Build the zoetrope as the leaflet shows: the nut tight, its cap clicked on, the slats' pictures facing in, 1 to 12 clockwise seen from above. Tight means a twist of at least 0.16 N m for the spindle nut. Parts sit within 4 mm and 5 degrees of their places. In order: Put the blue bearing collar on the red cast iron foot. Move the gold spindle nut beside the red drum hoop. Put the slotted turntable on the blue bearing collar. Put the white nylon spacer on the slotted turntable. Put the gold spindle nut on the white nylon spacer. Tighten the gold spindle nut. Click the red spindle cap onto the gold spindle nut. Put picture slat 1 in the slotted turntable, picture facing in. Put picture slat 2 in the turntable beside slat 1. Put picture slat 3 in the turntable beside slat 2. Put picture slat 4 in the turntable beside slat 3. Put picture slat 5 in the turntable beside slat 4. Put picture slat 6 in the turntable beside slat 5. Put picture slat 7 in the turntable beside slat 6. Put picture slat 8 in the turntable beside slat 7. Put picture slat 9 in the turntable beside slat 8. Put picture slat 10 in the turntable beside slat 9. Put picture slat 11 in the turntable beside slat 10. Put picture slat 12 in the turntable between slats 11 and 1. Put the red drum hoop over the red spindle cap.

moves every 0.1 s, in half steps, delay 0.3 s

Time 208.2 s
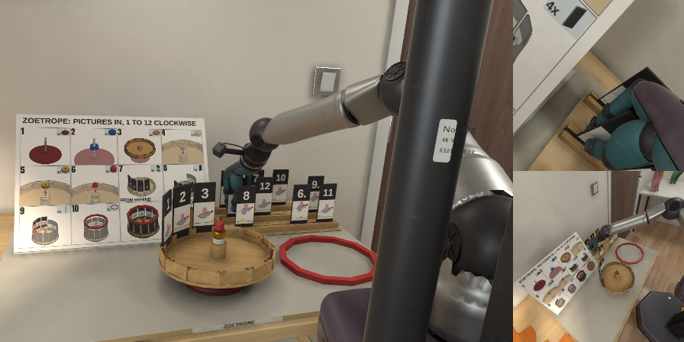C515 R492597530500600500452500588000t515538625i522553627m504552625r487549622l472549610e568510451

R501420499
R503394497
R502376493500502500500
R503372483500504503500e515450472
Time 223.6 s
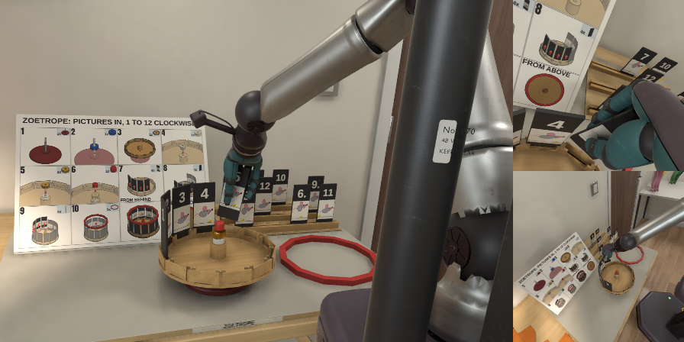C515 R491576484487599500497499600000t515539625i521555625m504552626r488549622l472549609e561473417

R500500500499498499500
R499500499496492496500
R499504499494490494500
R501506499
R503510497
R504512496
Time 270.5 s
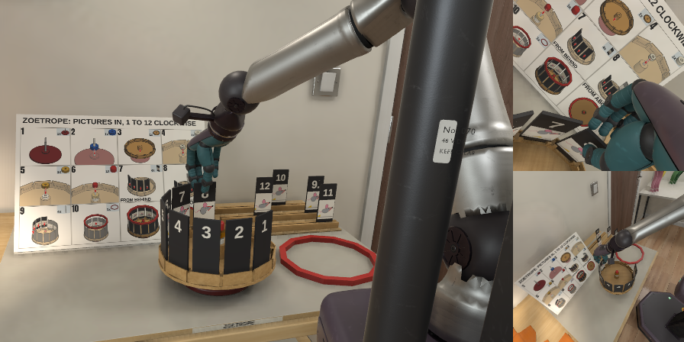C515 R477566479502600505443498582018t515530624i521563626m504563626r487563621l472565609e560473417

R593492591
R597520596499504501500
R597528598499504501500
R598532600499504501500
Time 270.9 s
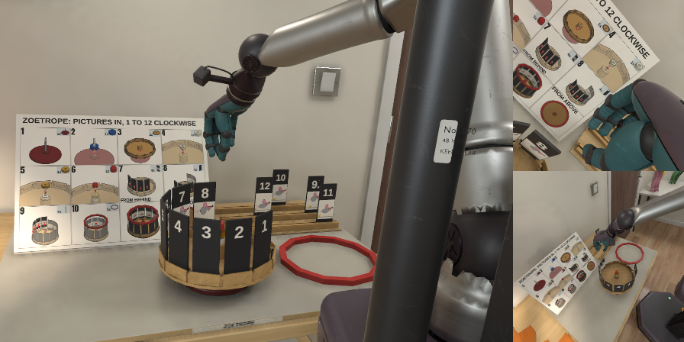C515 R486553489502600504445498583018t515530624i521563626m504563626r487563621l472565609e570471416

R600532598499504501500
R601534600499504501500
R600532598499504501500e555556555
R600534598499504501500
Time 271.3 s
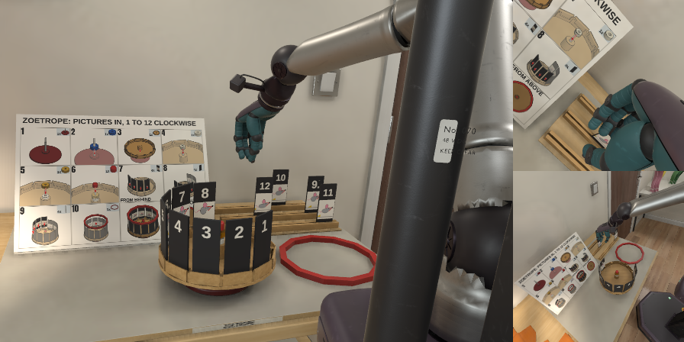C515 R502557505502600502446499584018t515530624i521563626m504563626r487563621l472565609e578476423

R600534598499504501500
R600532598500504503500
R600532598500504503500
R598532597
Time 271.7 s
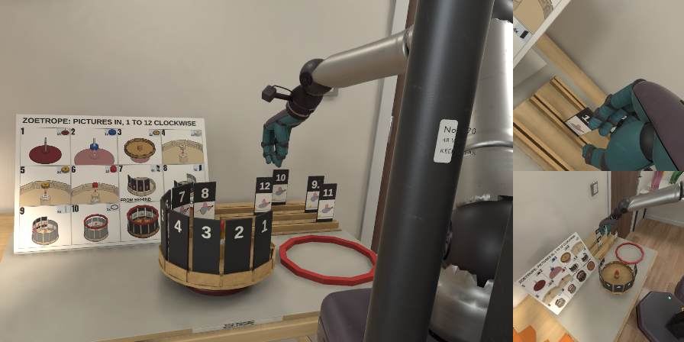C515 R518563522501600501448500586018t515530624i521563626m504563626r487563621l472565609e586484432

R594532595500504500500
R582528580500504500500
R564522561
R539512535500502500500
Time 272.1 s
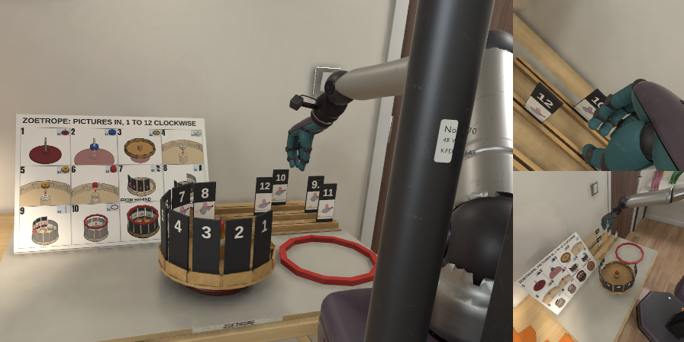C515 R536569541500600500450500587018t515530624i521563626m504563626r487563621l472565609e594499442

hold
hold
hold
hold
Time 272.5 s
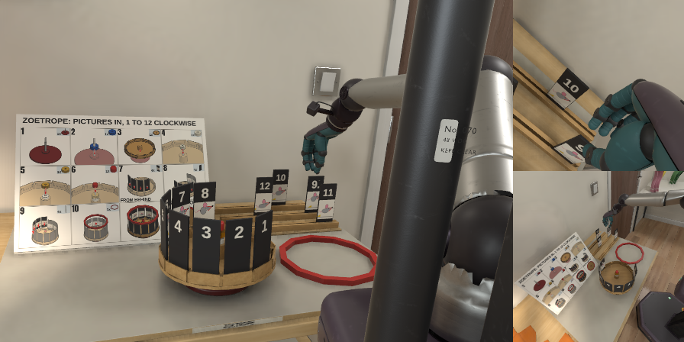C515 R544572549500600500451500587018t515530624i521563626m504563626r487563621l472565609e596506446

R501498499
R501502499
R501514499
R501532499
R501556499e507526510
R501576499e508534514
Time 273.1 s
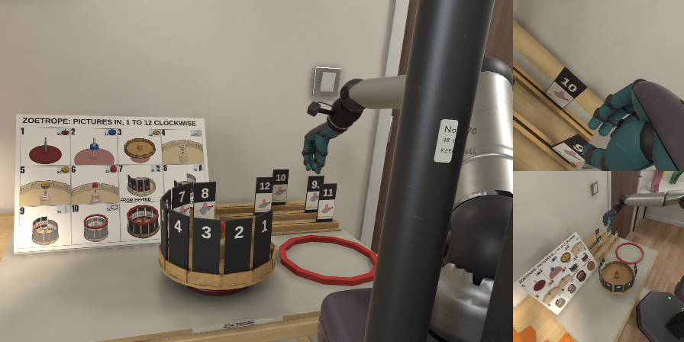C515 R544573549500600500452500587018t515530624i521563626m504563626r487563621l472565609e595506447

R500590497e507540516
R500592497e504544518
R500580497
R500562497
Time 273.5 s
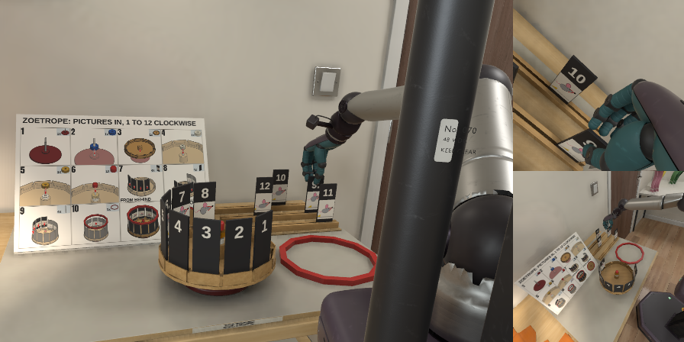C515 R544582549500600500452500587018t515530624i521563626m504563626r487563621l472565609e596509448

R500538497
R500518497
hold
Rt500505500i500494500m500494500r500496500l500495500
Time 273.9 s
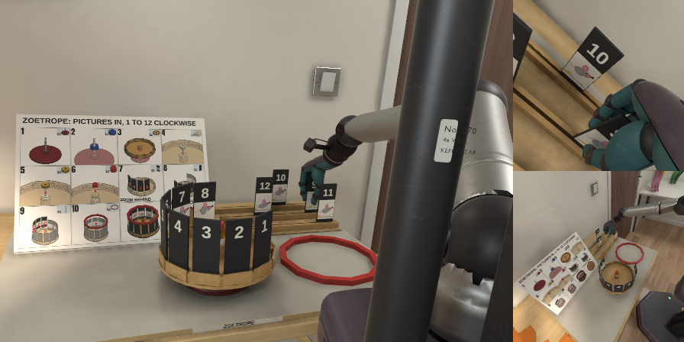C515 R544595549500600500452500587018t515530624i521563626m504563626r487563621l472565609e597516450

hold
Rt500505500i500494499m500494499r500496500l500495500
Rt500504500i500493499m500494499r500495500l500495500
Rt500504500m500494500l500495500
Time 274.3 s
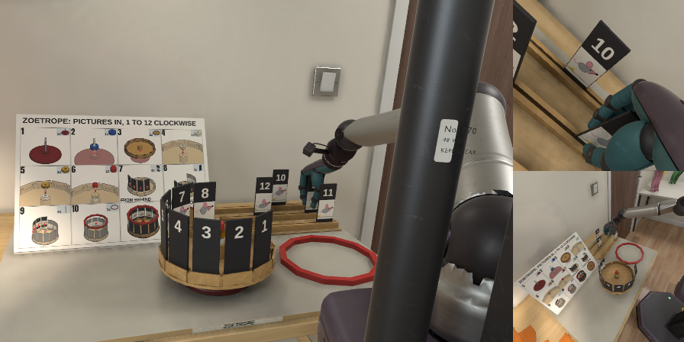C515 R544597549500600500452500587010t515534624i521559626m504559626r487560621l472562609e597517451

Rt500504500i500496500r500495500l501495500
Rt500502499i499500500m500501500r500493500l501494500
Rt500506498i499498499m500501499
Rt500507497i500497498
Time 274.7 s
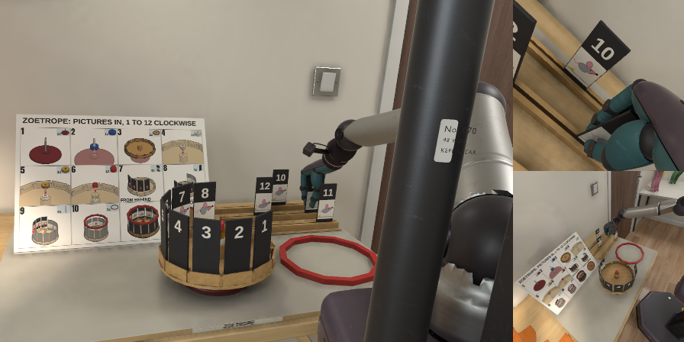C515 R544596549500600500452500587002t515537625i521554626m504553626r487555621l472556609e597517451

Rt500507498i500495498m500498499r500497500l500498500
Rr501499499
Rr501498499
Ri500495499
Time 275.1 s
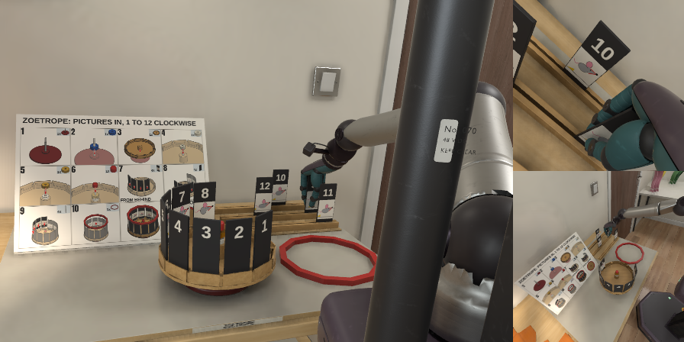C515 R544597549500600500452500587001t515538624i521555625m504554625r487550622l473551609e597517451

Rr500499500
hold
R501488499
R501468499
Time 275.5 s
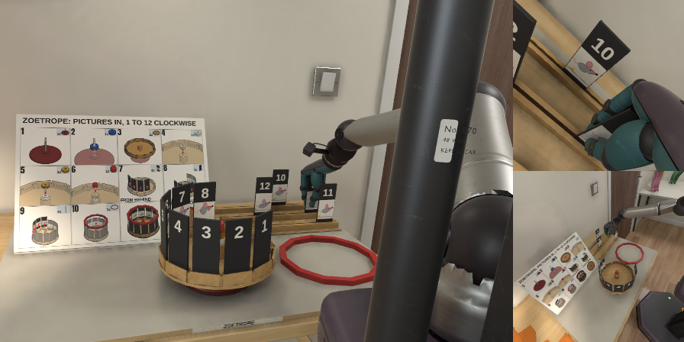C515 R544597549500600500452500587000t515538624i521554626m504553625r488550621l472550609e597517451

R496440490501502501500
R484416474501504501500
R464412451500510503500
R444428427497516503500
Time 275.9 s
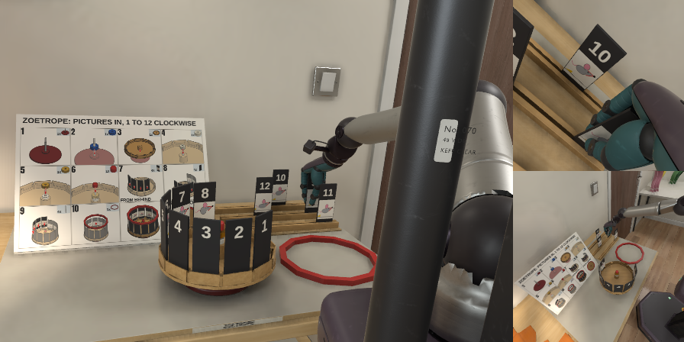C515 R544594549500600500452500588000t515538624i521554626m504553625r487550622l472550609e597516451

R428452408497520506500
R420470396497522506500
R419478392497522506500e436408442
R416480392497522506500
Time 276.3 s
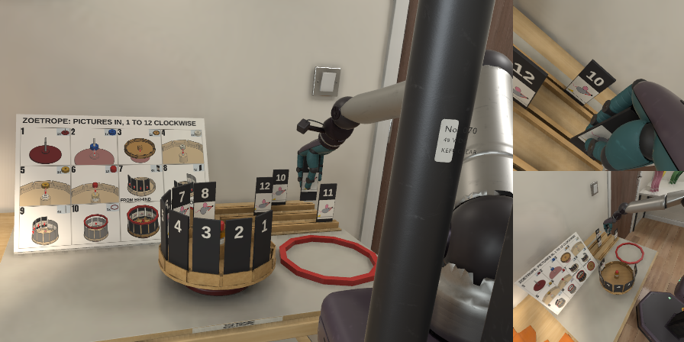C515 R538581541498600500457499590000t515538624i521554626m504553625r487550622l472550609e595504445

R417480393498522507500
R417480393498524507500
R419480392498524507500
R418480391498524507500
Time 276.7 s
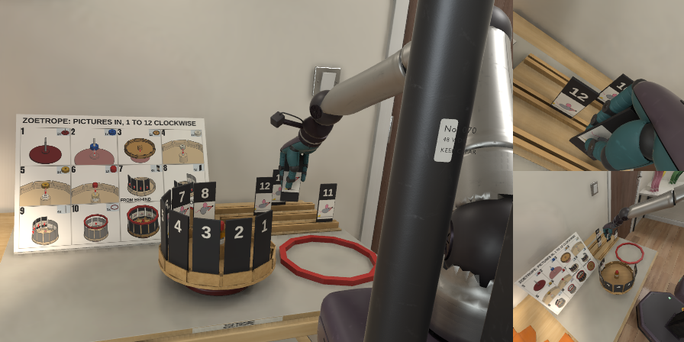C515 R524577524495600499469499595000t515538624i521554626m504553625r487550622l472550609e584487435

R418480391498524507500
R416480392498524507500e431462428
R422484398500522506500e441472435
R429492405500520506500e449482447
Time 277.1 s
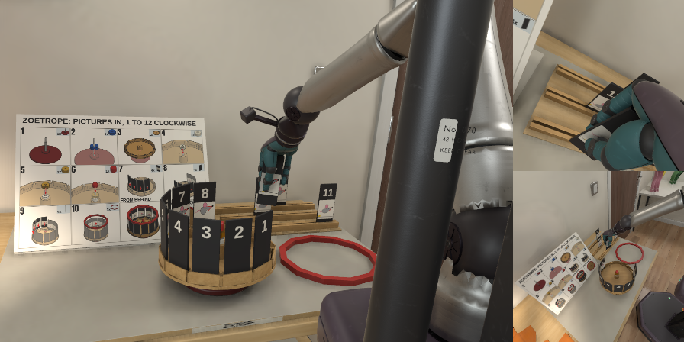C515 R509575506490600499482499598000t515538624i521554626m504553625r487550622l472550609e569476423

R441508421501514504500
R455524444500508503500
R472528465
Rt501507498i499495498
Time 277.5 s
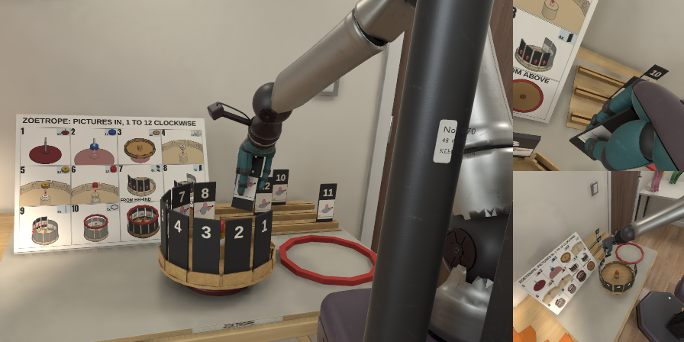C515 R496573490487599500494499600000t515538624i521554626m504553625r487550622l472550609e558470412

R496508493
hold
hold
hold
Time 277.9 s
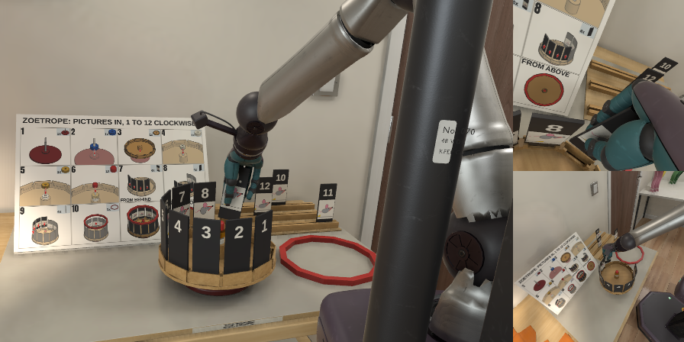C515 R491577484486599501497499600000t515538624i521554626m504553624r487550622l472550609e553470409

R502496496501502499500
R499494493504504499500
R497496491507506499500
R499502493
R500506494
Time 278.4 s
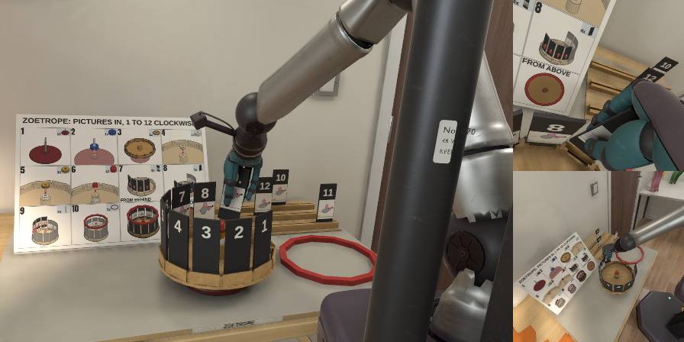C515 R491577484487599501497499600000t515538624i521554626m504553624r487550622l472550609e552471409

R503510497
R503512497m501500500
R503512497
R503512497
